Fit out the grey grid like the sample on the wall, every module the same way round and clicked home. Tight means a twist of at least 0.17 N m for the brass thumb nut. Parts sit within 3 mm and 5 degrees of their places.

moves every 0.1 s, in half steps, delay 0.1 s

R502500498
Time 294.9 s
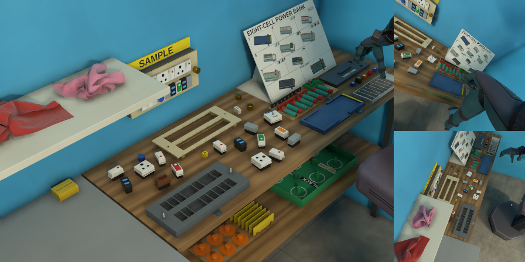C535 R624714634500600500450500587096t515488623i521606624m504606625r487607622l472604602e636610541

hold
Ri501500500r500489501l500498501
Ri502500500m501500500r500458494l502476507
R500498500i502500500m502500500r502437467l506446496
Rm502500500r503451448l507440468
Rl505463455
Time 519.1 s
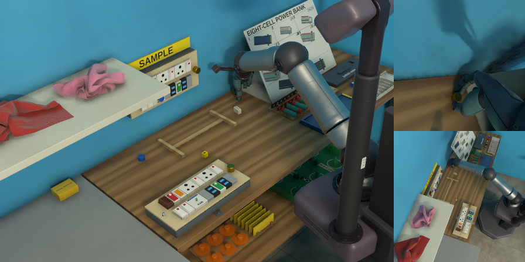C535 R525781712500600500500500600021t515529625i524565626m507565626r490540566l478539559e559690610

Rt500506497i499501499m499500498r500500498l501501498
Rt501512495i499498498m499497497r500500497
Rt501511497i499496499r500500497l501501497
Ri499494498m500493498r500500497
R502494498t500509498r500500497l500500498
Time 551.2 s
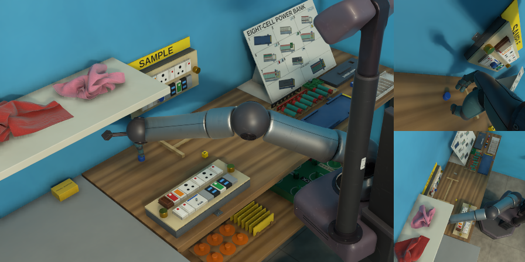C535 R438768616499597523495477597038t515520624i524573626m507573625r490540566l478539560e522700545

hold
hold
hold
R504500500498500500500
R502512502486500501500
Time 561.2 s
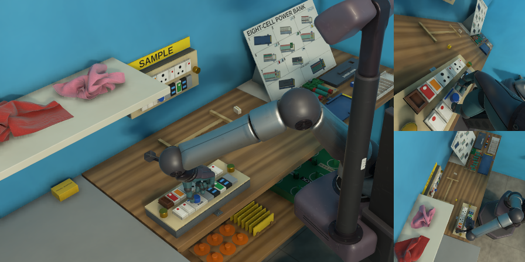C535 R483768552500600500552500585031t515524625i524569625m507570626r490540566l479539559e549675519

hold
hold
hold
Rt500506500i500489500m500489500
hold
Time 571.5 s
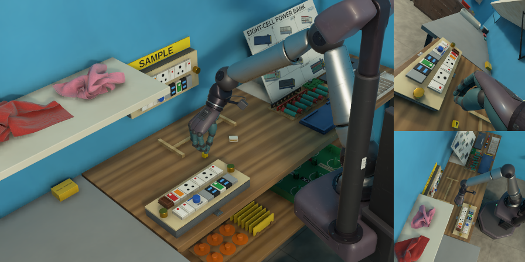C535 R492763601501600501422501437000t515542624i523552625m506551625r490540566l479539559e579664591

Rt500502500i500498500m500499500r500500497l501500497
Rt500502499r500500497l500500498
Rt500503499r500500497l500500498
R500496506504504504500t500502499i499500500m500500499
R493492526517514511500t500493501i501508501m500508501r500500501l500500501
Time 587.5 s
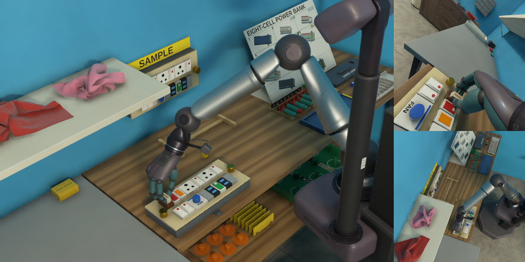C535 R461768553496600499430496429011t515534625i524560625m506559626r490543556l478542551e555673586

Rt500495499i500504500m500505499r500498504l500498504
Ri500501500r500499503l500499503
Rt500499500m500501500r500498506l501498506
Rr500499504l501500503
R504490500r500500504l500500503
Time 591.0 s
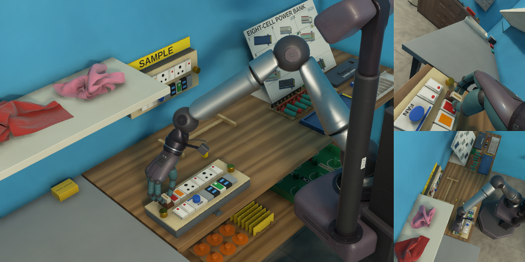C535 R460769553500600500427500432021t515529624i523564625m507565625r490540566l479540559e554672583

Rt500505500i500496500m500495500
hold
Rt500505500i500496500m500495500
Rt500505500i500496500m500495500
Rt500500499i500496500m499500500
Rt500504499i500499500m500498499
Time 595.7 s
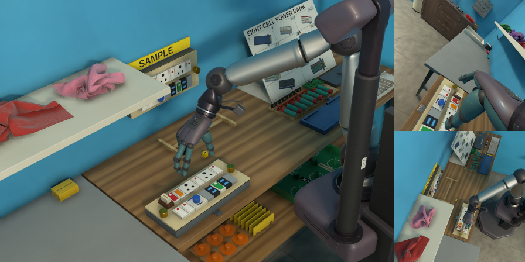C535 R486738553500600500427500432096t515488623i524604625m507606625r490540566l478539559e586654569

hold
hold
hold
hold
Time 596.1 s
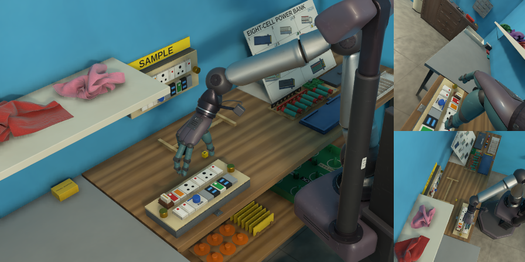C535 R486738553500600500427500432096t515488623i524604625m507606625r490540566l478539559e586654569

hold
hold
hold
hold
hold
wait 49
done
